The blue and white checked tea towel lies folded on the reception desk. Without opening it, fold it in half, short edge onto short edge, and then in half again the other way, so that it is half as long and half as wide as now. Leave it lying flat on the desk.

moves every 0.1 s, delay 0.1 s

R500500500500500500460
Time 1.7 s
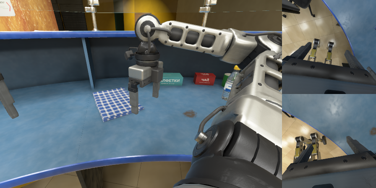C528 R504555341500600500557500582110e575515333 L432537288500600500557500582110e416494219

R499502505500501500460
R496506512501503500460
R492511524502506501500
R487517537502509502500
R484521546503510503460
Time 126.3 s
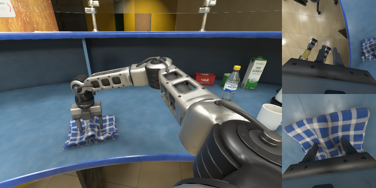C528 R444601360498600501596501526074e515532350 L417558280500600500525500597024e402510210

R504522500499500499490
R504522500499500499490
R504522500499500499490
R504522500499500499490
R504522500499500499490
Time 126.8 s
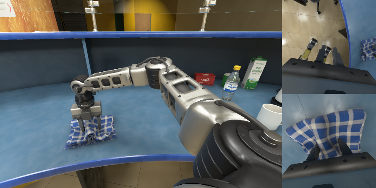C528 R444601360499600501596501526052e515532350 L417558280500600500525500597024e402510210

R503522499499500499490
R503522499499500499490
R502522499499500499490
R502522499499500499490
R503522499499500499490
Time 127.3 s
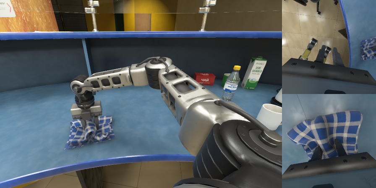C528 R444601360499600502597500526037e515532350 L417558280500600500525500597024e402510210

R503522499498500499490
R503522499498500499490e499504500
R503522499499500499490
R503522499499500499490
R503522499499500499490
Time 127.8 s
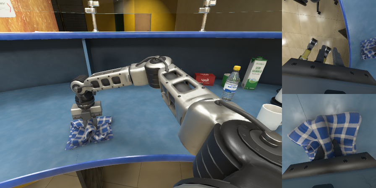C528 R444601360499600501597501526020e514531350 L417558280500600500525500597024e402510210

R504522499499500499490
R505522499499500499491
R505522500499500498492
R505522500499500498492
R505522499499500498493
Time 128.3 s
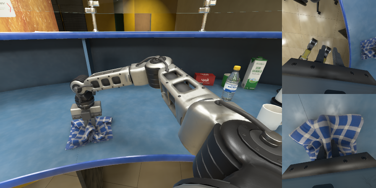C528 R444601360498600501596502527014e515531350 L417558280500600500525500597024e402510210

R505522500499500498493
R505522500499500498493
hold
hold
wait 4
R499502501500500500500
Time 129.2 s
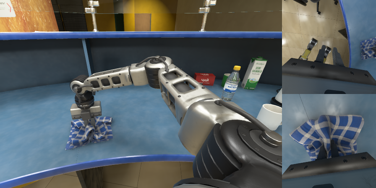C528 R444601360498600501596502527012e515531350 L417558280500600500525500597024e402510210

hold
R500504501
hold
hold
hold
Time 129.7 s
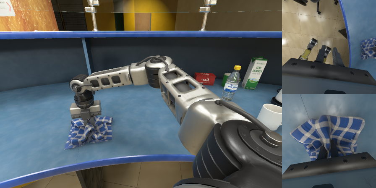C528 R443600360497600501596502527011e515531349 L417558279500600500525500597024e402510209

R500500500
hold
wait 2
R500500500
hold
hold
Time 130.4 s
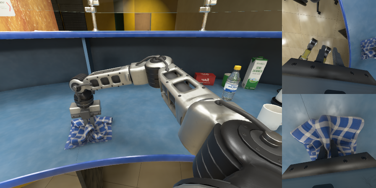C528 R443600360498600501596502527011e515531349 L417558279500600500525500597024e402510209

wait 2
R502507500500500500540
R505518499499500498540
R506522499499501498540
R507522500499501498540
R507522500499500498540
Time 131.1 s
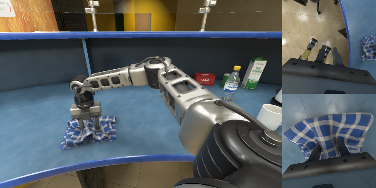C528 R443601360498600501596502526067e514532350 L417558280500600500525500597024e402510210

R507522501499500498528
hold
R505522500
hold
R504522500
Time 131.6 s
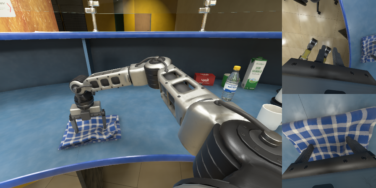C528 R444601360499600501597501526107e514531350 L417558280500600500525500597024e402510210

hold
hold
R503522500
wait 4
R502512500
R501503501
R501495501
R501489501
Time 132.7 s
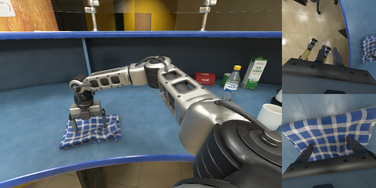C528 R444600360500600500596500526109e514531349 L417558279500600500525500597024e402510209

R502489500
R504495500
R504505501
R502513501
R501515500
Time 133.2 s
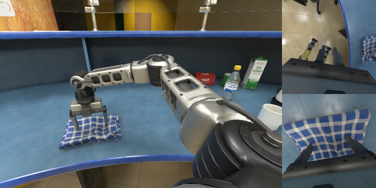C528 R446598360500600500597500526110e516530349 L417558279500600500525500597024e402510209

R500513500
R500513500
R500517500
R500519500
R501522500
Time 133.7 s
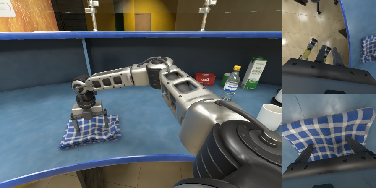C528 R445601361499600501597501526110e515532350 L417558280500600500525500597024e402510210

hold
hold
R498523500499500499490
R496524499499500499490
R497524499499500499490
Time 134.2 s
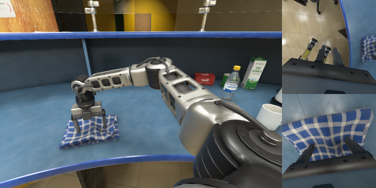C528 R444601361499600501596501526100e515532350 L417558280500600500525500597024e402510210

R497525498499500499490
R498525498499500499490
R497525498499500499490
R498525499499500499490
R497525498499500499490
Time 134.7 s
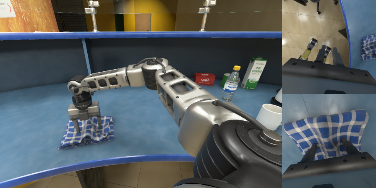C528 R441601360499600501596501527075e512532349 L417558280500600500525500597024e402510210

R498525498499500499490
R498525498499500499490
R498525499499500499490
R497525498499500499490
R497525498499500499490
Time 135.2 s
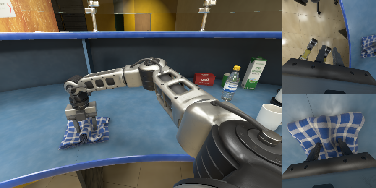C528 R439601359499600501596501526055e510532349 L417558280500600500525500597024e402510210

R497525498499500499490
R497525498499500499490
R497525498499500499490
R497525498499500499490
R497525498499499499490
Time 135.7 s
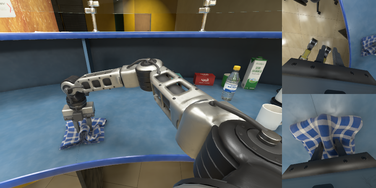C528 R436601359498600501597501526035e507533348 L417558280500600500525500597024e402510210

R497525498499499499490
R497525497499500498490
R497525497499500498490
R496525497498499499490
R496525497498499499490
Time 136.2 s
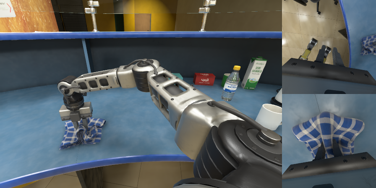C528 R434601358499600501597501526020e505533347 L417558280500600500525500597024e402510210

R496525497499500499490
R498525497499500499491
R499525497499500499491
R500525497499500499492
R500525497499499499492
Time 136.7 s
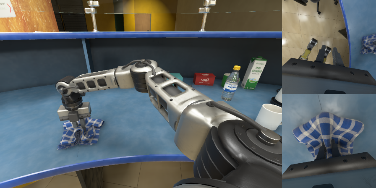C528 R433601358499600501597501526015e503533347 L417558280500600500525500597024e402510210

R500525498499499499492
R500525497499500499492
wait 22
R501522498
R501518498
R500511497498499501500e502501501
R500501497e504497501
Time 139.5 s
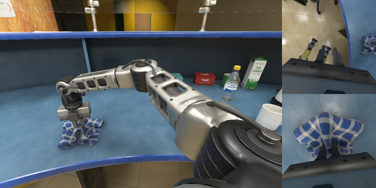C528 R433601358499600501597501526014e504533346 L417558279500600500525500597024e402510210

R500488498498500502500e507492501
R500477499498500504500
R498472499497500510500
R495473499496500516500
R493477498495500520500
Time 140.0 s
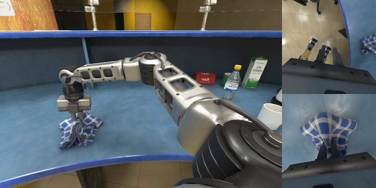C528 R433590357486599497595514526013e510528347 L417557279500600500525500597024e403509209

R491479497493500523500
R491481497493500525500
R492482498493500525500
R494485499495500521500
R496489499497500515500
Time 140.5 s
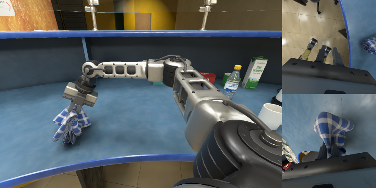C528 R428579355446583485580556522012e528532351 L417557279500600500525500597024e403510209

R497495499498500507500
R499499500499500502500
hold
hold
hold
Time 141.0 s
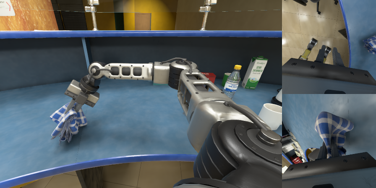C528 R428576355438576483574565520012e533534351 L417557279500600500525500597024e403510209

hold
hold
R500501499
hold
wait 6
R500500500499500503500
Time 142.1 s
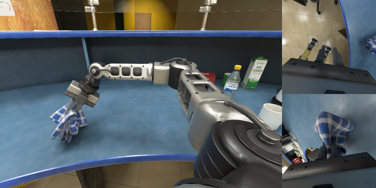C528 R428577355438577483574564520012e533534351 L417557279500600500525500597024e403510209

R500500500498500507500
R500499500497500512500
R500498500496500515500
R501499500496499516500
R501499500496499516500
